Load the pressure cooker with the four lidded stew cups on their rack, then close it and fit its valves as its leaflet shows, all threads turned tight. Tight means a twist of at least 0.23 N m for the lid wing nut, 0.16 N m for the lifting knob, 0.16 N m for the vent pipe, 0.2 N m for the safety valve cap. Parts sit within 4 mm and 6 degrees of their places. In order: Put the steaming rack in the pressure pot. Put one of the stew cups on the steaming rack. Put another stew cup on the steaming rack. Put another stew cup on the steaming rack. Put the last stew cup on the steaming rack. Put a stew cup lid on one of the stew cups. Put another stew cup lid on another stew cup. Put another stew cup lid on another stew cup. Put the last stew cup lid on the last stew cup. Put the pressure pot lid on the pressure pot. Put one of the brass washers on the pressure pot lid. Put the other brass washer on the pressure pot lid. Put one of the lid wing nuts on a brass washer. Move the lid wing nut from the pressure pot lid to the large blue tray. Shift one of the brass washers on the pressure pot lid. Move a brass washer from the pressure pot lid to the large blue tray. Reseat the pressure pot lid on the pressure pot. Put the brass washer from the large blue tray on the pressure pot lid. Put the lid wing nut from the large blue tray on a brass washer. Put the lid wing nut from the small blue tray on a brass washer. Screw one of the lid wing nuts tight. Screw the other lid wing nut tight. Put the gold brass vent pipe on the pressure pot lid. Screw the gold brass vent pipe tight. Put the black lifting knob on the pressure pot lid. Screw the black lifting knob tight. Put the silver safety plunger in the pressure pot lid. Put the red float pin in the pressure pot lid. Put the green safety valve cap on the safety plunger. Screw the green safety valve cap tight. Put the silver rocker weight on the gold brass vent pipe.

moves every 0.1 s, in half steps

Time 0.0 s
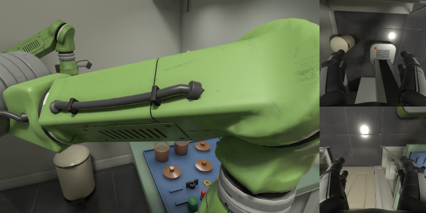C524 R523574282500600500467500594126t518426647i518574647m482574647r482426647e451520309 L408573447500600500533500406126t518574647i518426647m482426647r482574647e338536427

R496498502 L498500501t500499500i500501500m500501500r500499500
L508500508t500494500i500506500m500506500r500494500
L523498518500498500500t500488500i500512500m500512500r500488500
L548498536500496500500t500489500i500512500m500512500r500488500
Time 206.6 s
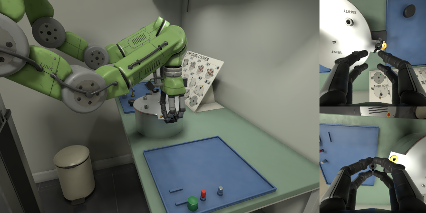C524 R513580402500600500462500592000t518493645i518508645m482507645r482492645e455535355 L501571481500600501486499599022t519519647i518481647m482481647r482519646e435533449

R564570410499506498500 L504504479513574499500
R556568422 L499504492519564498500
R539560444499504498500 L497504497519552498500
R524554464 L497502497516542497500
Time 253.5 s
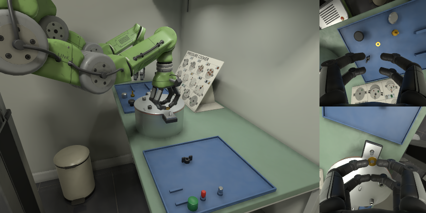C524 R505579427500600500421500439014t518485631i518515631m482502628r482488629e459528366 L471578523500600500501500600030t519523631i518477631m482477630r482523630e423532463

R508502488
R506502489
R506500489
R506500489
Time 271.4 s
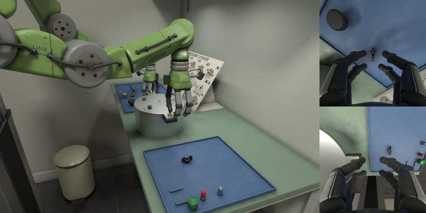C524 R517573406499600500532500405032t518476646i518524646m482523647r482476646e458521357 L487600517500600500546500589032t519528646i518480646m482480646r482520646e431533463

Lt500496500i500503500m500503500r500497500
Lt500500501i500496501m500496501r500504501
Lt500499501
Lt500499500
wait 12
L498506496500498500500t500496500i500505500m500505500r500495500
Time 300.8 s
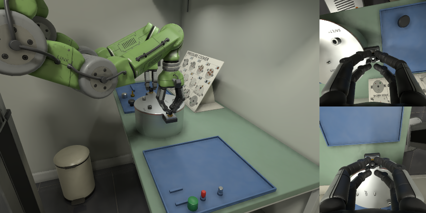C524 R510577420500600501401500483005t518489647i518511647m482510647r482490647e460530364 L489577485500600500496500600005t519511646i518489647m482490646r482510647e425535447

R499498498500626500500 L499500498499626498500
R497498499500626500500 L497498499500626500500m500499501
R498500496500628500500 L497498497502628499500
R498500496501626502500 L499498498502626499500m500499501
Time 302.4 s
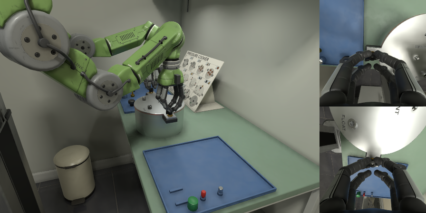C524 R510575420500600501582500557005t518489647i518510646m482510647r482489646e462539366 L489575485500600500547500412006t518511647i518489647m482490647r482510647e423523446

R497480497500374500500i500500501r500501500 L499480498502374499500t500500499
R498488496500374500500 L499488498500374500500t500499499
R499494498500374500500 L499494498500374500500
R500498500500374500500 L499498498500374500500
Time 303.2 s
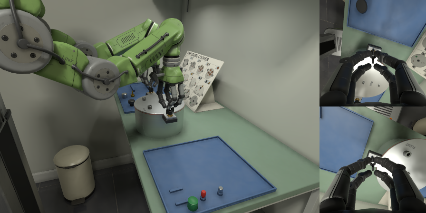C524 R510573420499600500434499575005t518489647i518510647m482510647r482490646e461531365 L489573485500600500583500556005t518511646i518489647m482490647r482510647e424530447

R498498496501374497500 L499498498501374502500
R498500496499372498500 L499500498500374500500
R497502499500374500500 L499502498500374500500
R499514498500374500500 L497514499500374500500
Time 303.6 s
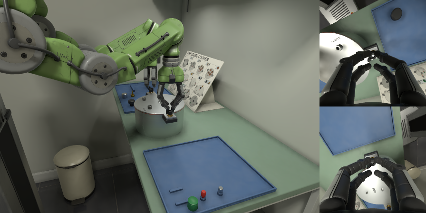C524 R510573420499600500401499485005t518489647i518510647m482510647r482490646e460528364 L489573485500600500497500600005t518511646i518489647m482490647r482510647e425533447

R499528498502382499500 L497528499500382500500
R499524498502424499500 L497524499500424500500
R497508499502468499500 L499508498500468500500
hold
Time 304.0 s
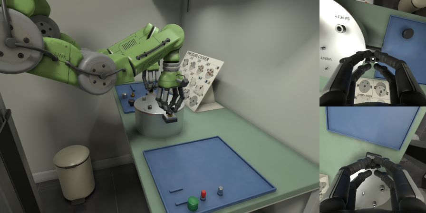C524 R510577420499600500418500442005t518489647i518510647m482510647r482490646e460527363 L489577485500600500453500588005t518511646i518489647m482490647r482510647e425537447

hold
R499498498500552500500 L497498497500550500500
R499498498500600500500 L497498499500600500500
R499498498500626500500 L499500498500626500500
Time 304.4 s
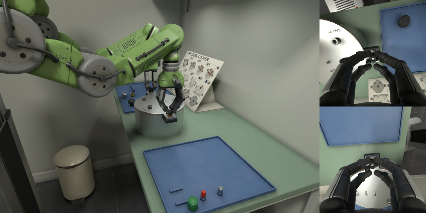C524 R510577420500600501401500483005t518489647i518510647m482510647r482490646e460529363 L489577485500600500495500600005t518511646i518489647m482490647r482510647e425536447

R499498498498626501500 L499500498500626500500
R499500498498628501500r500499500 L498498496500626500500m500499500
R499500498500626500500 L497498497499626498500
R498498496500626500500 L499498498499628498500
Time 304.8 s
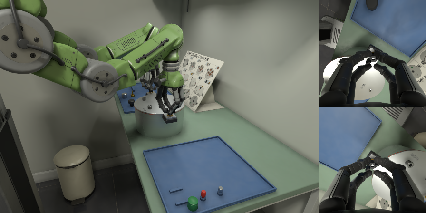C524 R510577420500600500425500566005t518489647i518510647m482510647r482490646e460532364 L489577485500600500575500566004t518510646i518489647m482490647r482510647e424533447

R498500496500628500500i500500499r500498501 L499498498500628500500
R499500498500628500500 L499498498500626500500t500501501m500499500
R499500498501626502500 L498498496500626500500
R498498496501626502500r500498501 L498498496501626497500
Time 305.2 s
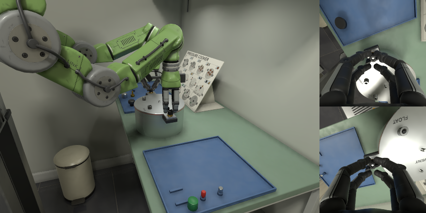C524 R510577420500600500494500600005t518489647i518510646m482510647r482490646e461536365 L489577485499600500600501494004t519510646i518489647m482489647r482510647e424530446

R498498496500626500500i500501501 L498500496499628498500
R498500496500626500500 L498500496500628500500
R499500498500626500500 L498500496500626500500t500502501
R499498498500626500500 L498498496500626500500
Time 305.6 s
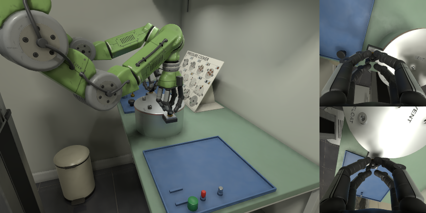C524 R510577420500600500581500559006t518489647i518511647m482510647r482489647e461539365 L489577485500600500548500412004t519509647i518489647m482489647r482510647e423526446

R499496498500610500500 L498498496500610500500t500503501
R498490496500528500500r500499500 L499490498500528500500
R498482496500436500500 L499480498500436500500t499503500
R497478497500386500500 L499476498502384499500t499501500
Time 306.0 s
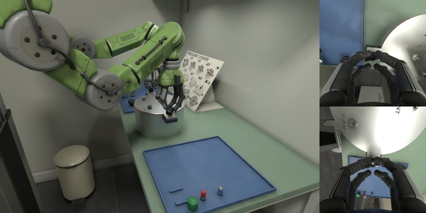C524 R510575420500600500582500557006t518489647i518511647m482510647r482488647e462539366 L489575485500600500546500411007t518512647i518489647m482489647r482510647e423524446

R497480499502374499500r500501500 L497480497502374499500t500499499
R499488498500372500500 L497488499500372500500
R499494498500372500500 L500494500500374500500
R499498498500374500500 L499498498500374500500t500499500
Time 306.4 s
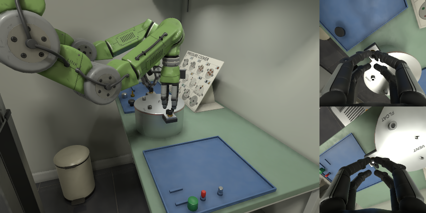C524 R510573420500600500506500600006t518489647i518511647m482510647r482489647e461535365 L489573485500600500598500481005t518511646i518489647m482489647r482510647e424527446

R499500498500374500500 L499498498500374500500
R499500498500374500500 L499498498500372500500
R497498499502374499500 L499498498500374500500
R497498499502374499500 L497500499501374502500
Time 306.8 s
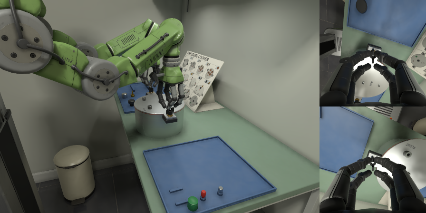C524 R510573420500600501426499567006t518489647i518511647m482510647r482489647e461531365 L489573484500600500576500565005t518510647i518489647m482489647r482510647e424531447

R499498498500374500500 L497498499500374500500
R499500498499374498500 L499498498500374500500
R499502498502374499500 L499502498500374500500
R498516496502374499500e494468492 L499516498500374500500
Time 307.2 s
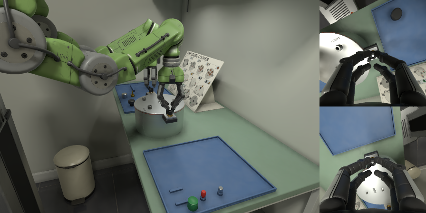C524 R510573420499600501401499485006t518489647i518511647m482510647r482489647e460528364 L489573485500600500497500600005t518510647i518489647m482489647r482510647e425534447

R499526498500382500500 L498528496500382500500
R497522499499422498500 L498522496498422501500
hold
R497500497502496499500
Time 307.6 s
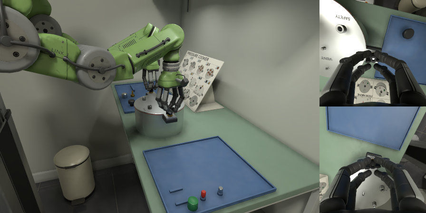C524 R510577420500600500418500443006t518489647i518511647m482510647r482489647e459524363 L489577484500600499453500588005t518510647i518489647m482489647r482510647e425538447

hold
L497498499
R499498498500508500500 L497498499502508499500
R499498498500550500500 L499498498502550499500
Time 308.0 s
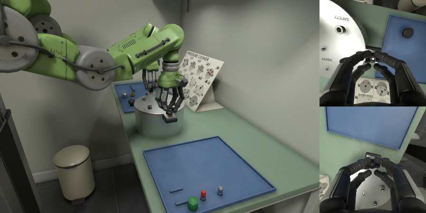C524 R510577420500600500417500444006t518489647i518511647m482510647r482489647e459525363 L489577485500600500455500589005t518510647i518489647m482489647r482510647e425538447

R499498498500594500500 L499500498500596500500
R499500498500620500500 L499498498500620500500
R499500498500626500500 L497498499500624500500
R499500498500626500500 L497498499500626500500m500501500
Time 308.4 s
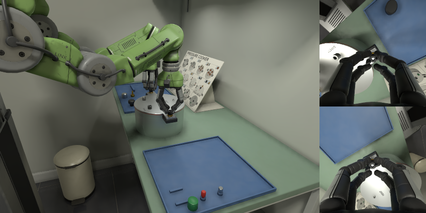C524 R510577420500600501404500527006t518489647i518511647m482510647r482490647e459528363 L489577485500600500539500592004t518510646i518489647m482489647r482510647e425536447

R499498498500626500500r500499500 L498498496500626500500
R499500498500628500500 L499498498500628500500
R499500498501628502500 L499498498499628498500t500501500
R498500496501626502500i500499499 L499498498499626498500
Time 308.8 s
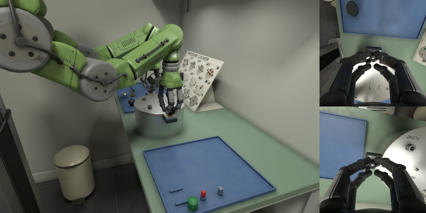C524 R510577420500600501451500587006t518489647i518511647m482510647r482490647e460532364 L489577485500600500593501537004t519510646i518489647m482490647r482510647e424532447

R498498496500626500500 L498498496499626498500
R498498496500626500500r500498500 L498498496502626499500
R498500496501628502500 L498498496502626499500t500502501
R499498498501626502500 L498500496500626500500
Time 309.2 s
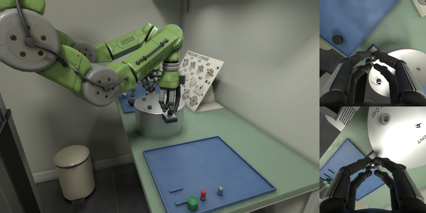C524 R510577420500600500538500593005t518489647i518510646m482510647r482490646e461535364 L489577485500600500587500451004t519510646i518489647m482490647r482510647e423529446

R498498496500626500500i500501501 L498500496500626500500
R499498498500626500500r500498501 L498500496500626500500
R499498498500610500500 L498498496500610500500t499502501
R498490496500528500500 L498488496500528500500
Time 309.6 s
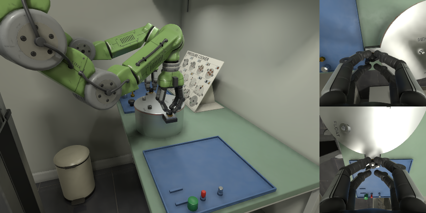C524 R510577420500600500595500532005t518489647i518510647m482510647r482489647e461538365 L489577485500600500521500402004t519510646i518489647m482490647r482510647e423526446

R498482496500436500500 L499480498500436500500
R497478497500384500500 L499476498500386500500
R497480499500374500500r500501500 L497480499500374500500t500499500
R499488498500374500500 L497488499500374500500
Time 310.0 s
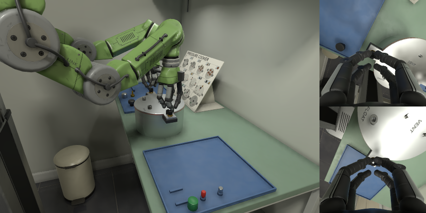C524 R510573420500600500549500587006t518489647i518511647m482510647r482489647e461534365 L489573484500600500580500441005t518511647i518489647m482490647r482510647e424527446

R499496498500374500500 L500494500500374500500
R499498498500372500500 L499498498500372500500
R500498500500372500500 L499498498501372502500
R499498498500374500500 L499500498501374502500
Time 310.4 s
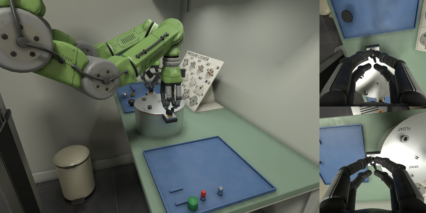C524 R510573420500600500462500593006t518489647i518511647m482510647r482489647e461531365 L489573485500600500597500526005t518511647i518489647m482490647r482510647e424530447

R499498498502374499500 L499498498500374500500
R497500497502374499500 L497498499500374500500
R497500499502374499500 L497498499500374500500
R497500499499374498500e500492500 L499500498501374502500e505506502
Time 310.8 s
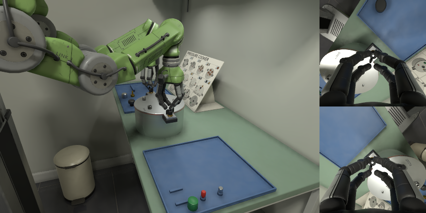C524 R510573420499600501404499529006t518489647i518511647m482510647r482489647e460528364 L489573485500600500540500591005t518511647i518489647m482490647r482510647e425534447

R499500498499374498500 L499502498501374502500
R499514498500374500500 L499516498500374500500
R499528498500382500500 L499528498500382500500
R499522498502424499500 L497522499500424500500
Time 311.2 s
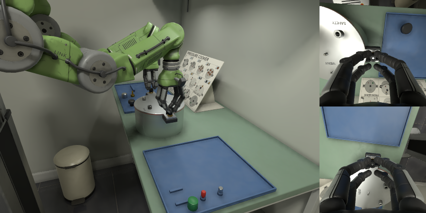C524 R510577420499600500415499448006t518489647i518511647m482510647r482489647e460527364 L489577485500600500459500591005t518511647i518489647m482490647r482510647e425537447

R499508498502468499500 L499506498500468500500
hold
hold
R497498497500552500500 L497500497500552500500
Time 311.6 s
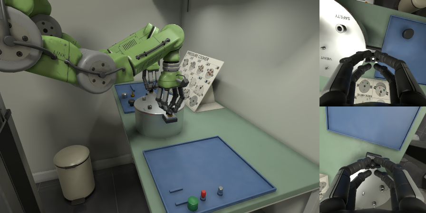C524 R510577420500600500417500444006t518489647i518511647m482510647r482489647e459527363 L489577485500600500455500589005t518511647i518489647m482490647r482510647e425538447

R497498499500600500500 L497500499500600500500
R499500498500626500500 L497500499500626500500
R499500498500626500500 L499498498499626498500
R499500498498626501500 L498498496499626498500m500499500
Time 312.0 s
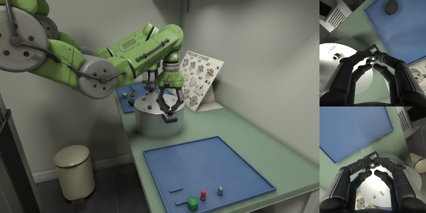C524 R510577420500600501404500527006t518489647i518511647m482510647r482490647e460530363 L489577485500600499539501592005t518510647i518489647m482490647r482510647e425536447

R499498498500626500500r500499500 L498498496500626500500t501500499
R499498498500628500500 L499498498502628499500
R498500496500628500500i500500499 L499498498502628499500
R498500496501626502500i500499499 L499498498499626498500
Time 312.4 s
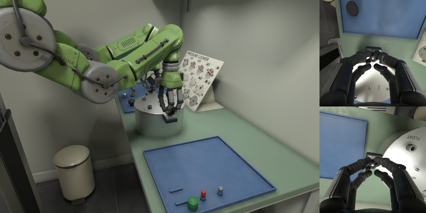C524 R510577420500600500461500592006t518489647i518511647m482510647r482490646e460533364 L489577485500600500596500527004t519509646i518489647m482489647r482510647e424533446

R498498496501626502500 L498498496500626500500t499502501
R499498498500628500500 L498498496500626500500
R499500498500628500500r500498500 L498498496500628500500
R498498496500626500500 L498498496499628498500
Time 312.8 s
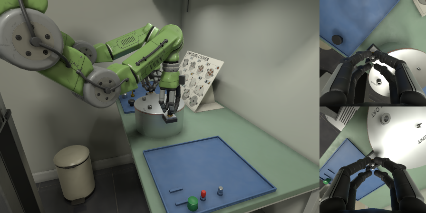C524 R510578420500600500548500588005t518489647i518510646m482510647r482490646e461537365 L489577485500600500581500442004t518510646i518489647m482489647r482510647e424529446

R498498496501626502500i500501501r500498501 L499500498499626498500
R498500496500626500500 L499500498500626500500t500502501
R499498498500610500500r500498501 L498498496500610500500
R499490498500528500500 L498490496500528500500
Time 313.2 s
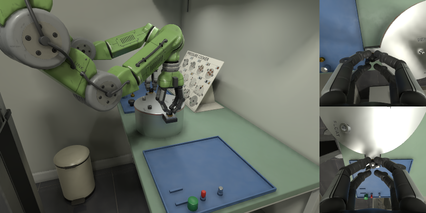C524 R510577420500600500595500532006t518489647i518511647m482510647r482489647e461539365 L489577485500600500520500402005t518510647i518489647m482489647r482510647e423526446

R498482496500436500500 L497480497500436500500
R498476496500384500500r500501500 L499476498502384499500
R497480499500374500500 L497480499502374499500t500499500
R497488499500372500500 L499488498500374500500
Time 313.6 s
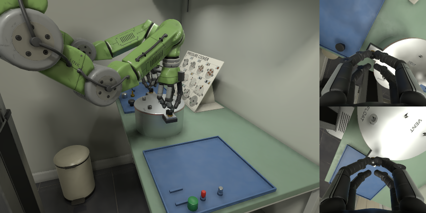C524 R510573420500600500549500587006t518489647i518511647m482510647r482489647e462536365 L489573484500600500580500441005t518511647i518489647m482489647r482510647e423527446

R499496498500372500500 L500494500500372500500
R499498498500374500500 L500498500501374502500
R499498498502374499500 L499498498500374500500
R497498499502374499500 L498498496500374500500
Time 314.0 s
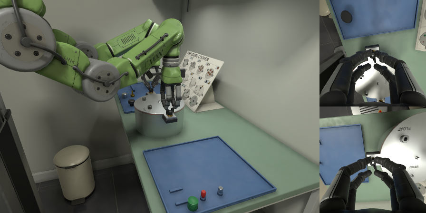C524 R510573420500600501462499593006t518489647i518511647m482510647r482489647e461532365 L489573485500600500597500526005t518510647i518489647m482489647r482510647e424530447

R499498498500374500500 L497498497500374500500
R499500498500374500500 L497500497500374500500
R499500498500374500500 L499500498500374500500
R499500498502374499500e496470495 L500500500498374501500
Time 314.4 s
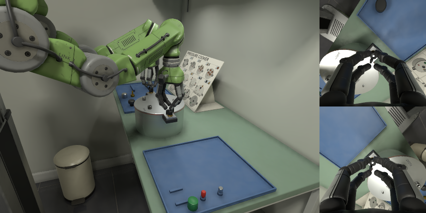C524 R510573420499600500404499529006t518489647i518511647m482510647r482489647e461529364 L489573484500600500541500591005t518510647i518489647m482489647r482510647e425534447

R499500498502374499500 L500500500500374500500
R497514499502374499500 L499514498500374500500
R497528497501382497500 L497528497500382500500
R497522499501424497500 L497522499500422500500
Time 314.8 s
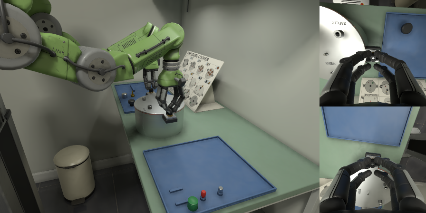C524 R510577420500600500415500447006t518489647i518511647m482510647r482489647e459525363 L489577485500600500459500591005t518510647i518489647m482489647r482510647e425537447

R499508498500470500500
R499500498
hold
R497498497500508500500 L498498496500508500500
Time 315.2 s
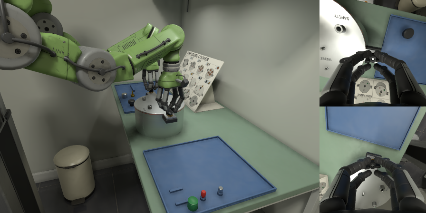C524 R510578420499600500418499443006t518489647i518511647m482510647r482489647e459525363 L489577485500600500454500589005t518510647i518489647m482489647r482510647e425538447

R497498497500550500500 L498498496500550500500
R499500498500596500500 L499498498500596500500
R499500498500622500500 L497500499500620500500
R499498498500626500500 L499498498500626500500
